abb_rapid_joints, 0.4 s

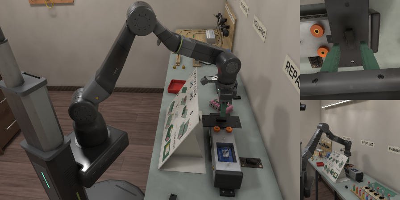R joints 53 45 67 0 68 -165, 361 -508 155, 0 0 -100, 93 38 0, 35. Torso joints 443. Base. Camera -488 -692 787, 70 45 -56, 51 -86 -6
MoveAbsJ [52.9,45.3,67.0,-0.3,67.7,-164.9], vmax, fine, tool0;
g_MoveTo 34.7;
Set_torso [443.2];
Set_base [0.0,0.0,0.0];

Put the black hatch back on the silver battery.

MoveAbsJ [53.0,46.7,67.9,-0.3,65.3,-165.0], vmax, fine, tool0;
Set_base [0.1,0.0,0.0];
